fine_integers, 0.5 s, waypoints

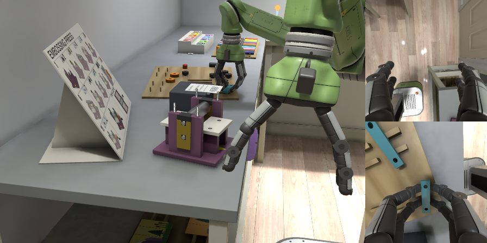R 411 -228 827, 0 0 -100, -98 18 0, 14, tips 18 -16 146, 18 14 147, -18 15 146, -18 -16 147. L 246 628 969, 8 23 -97, 99 -7 7, 126, tips 18 74 147, 18 -74 147, -18 -74 147, -18 74 147. Base. Camera 276 1134 1229, 20 -91 -36, -98 -22 0
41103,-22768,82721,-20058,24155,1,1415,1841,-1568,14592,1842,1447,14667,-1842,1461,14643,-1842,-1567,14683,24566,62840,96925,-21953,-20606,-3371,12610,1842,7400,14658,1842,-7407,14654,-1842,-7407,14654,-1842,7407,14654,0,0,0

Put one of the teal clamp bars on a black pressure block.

41118,-22278,84977,-20166,24069,-3,58,1841,-1087,14399,1842,761,14415,-1842,804,14477,-1842,-860,14447,24559,62856,96926,-21954,-20606,-3369,12610,1842,7401,14657,1842,-7408,14653,-1842,-7408,14653,-1842,7409,14653,-5,8,-6
